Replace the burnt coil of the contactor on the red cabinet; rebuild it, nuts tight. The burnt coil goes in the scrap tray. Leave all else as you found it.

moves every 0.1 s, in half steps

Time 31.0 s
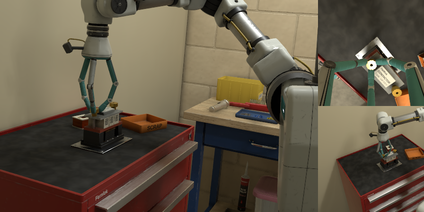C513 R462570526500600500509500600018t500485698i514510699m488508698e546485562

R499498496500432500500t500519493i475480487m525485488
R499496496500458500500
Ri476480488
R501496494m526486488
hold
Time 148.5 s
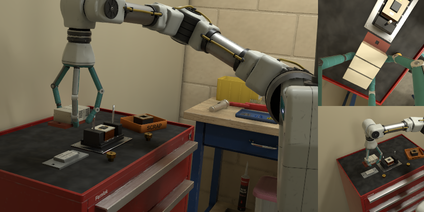C513 R455571503500600500590500457058t500453699i526516698m477516698e525508561

R545428584e560484553
R547444593e564494559
R551458599500498500500e568500562
R554472602e571508563
R552486603e571518563
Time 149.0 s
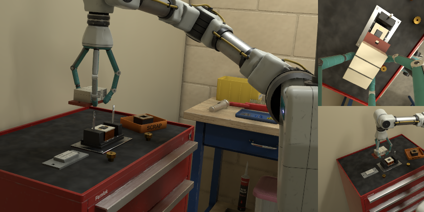C513 R464563522499600500591500458058t500453699i526516698m477516698e538506572

R550506597e568528562
R544522586502500500500e558534554
R533534560t499522496i499487498m504485497e540532540
R521536534e527526526
R509526512
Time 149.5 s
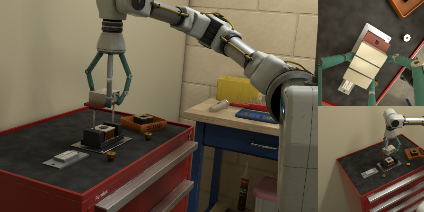C513 R470567536500600500591500458058t500453699i526516698m477516698e548511582

hold
hold
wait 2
R503496495
R502498493500502500500
R504502493
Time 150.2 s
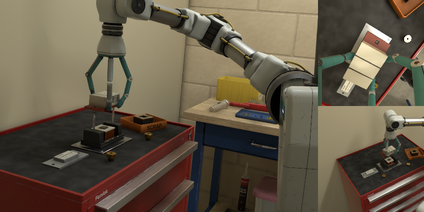C513 R471569536500600500591500458058t500453699i526516698m477516698e549512582

R503506495
R503508497
R501510498
hold
hold
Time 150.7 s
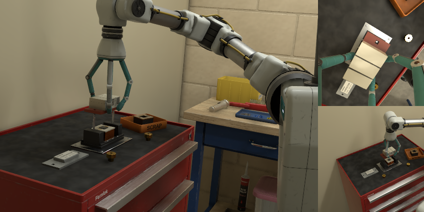C513 R471572536500600500590500457058t500453699i526516698m477516698e549513583

hold
hold
R503510497
R503524497
R503540497
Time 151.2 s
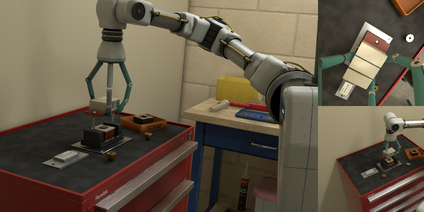C513 R471573536500600500590500457058t500453699i526516698m477516698e549514583

R501546498
R501548498
R501544496
R501536496e501516506
R503526495e503510505
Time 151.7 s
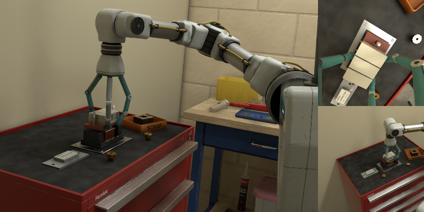C513 R471583536500600500590500457058t500453699i526516698m477516698e548518584

R503514497e503506503
Re503506503
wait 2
R501500498t499517498i497493499m504492499
Rt500506500i500497500m501496500
Rt500499500i501500500m499500500
Rt500498500i502500500m499500500
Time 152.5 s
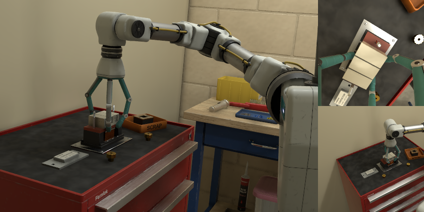C513 R471585536500600500590500457060t500451699i526517698m477517698e549519584

Rt500498500i502500500m498500500
Rt500498500i503501500m497501500
Rt500495500i508503500m492503500
Rt500494500i516507501m482507501
Rt500497500i512506501m485506501
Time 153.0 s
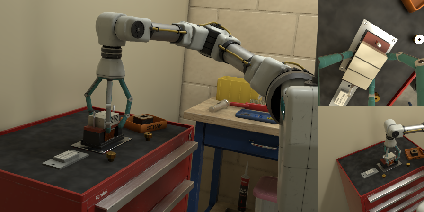C513 R471585536500600500590500457075t500446699i535520699m468520698e549519585

Rt500501500
R501496496t500503500
R501486496t500504500
R501472496t500505500
R501444498
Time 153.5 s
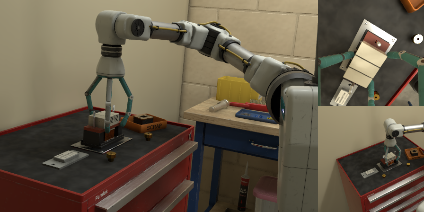C513 R471583536500600500590500457084t500450699i541524699m459524699e548519584

R501418496e502466489
R497404486
R490404469
R476430442
R461464415e440470449
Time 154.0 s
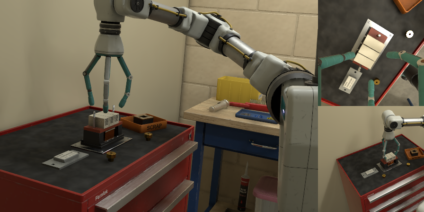C513 R469568531500600500590500457083t500451699i541524699m459524699e546511580

R449502393e426484442
R445532382e421496439
R444554380e418506435
R447570383
R449580391
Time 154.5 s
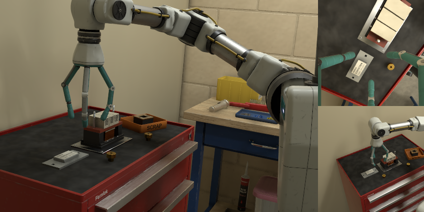C513 R459574512500600500590500457083t500451699i541524699m459524699e531509568

R455584400
R464578420
R476564442e461528468
R488542466
R496522483
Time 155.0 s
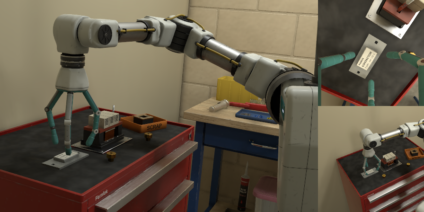C513 R452589497500600500590500457083t500451699i541524699m459524699e520515559

hold
hold
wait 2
R503502497t500505500i496497500m504497500
R503508497
R503518497t500505500i496497500m504497500
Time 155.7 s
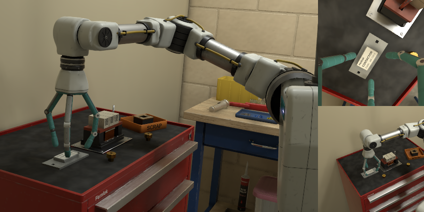C513 R452590497500600500590500457077t500455699i539522699m461522699e520515559

R503526497t500502500i498499500
R503528497t500507499i491495499m508495499
R503528497t500502500i498499500m502499500
R501518498t500508499i491495499m509495499
Rt500498501i503502501m497502501
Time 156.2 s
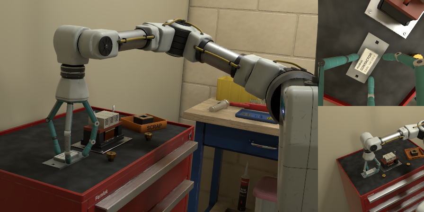C513 R452595497500600500590500457064t500461699i533519699m467519699e519518559

hold
hold
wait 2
Rt500503500i497499500m503498500
Rt500509500i492496500m508496500
Rt500512500i489494500m511494500
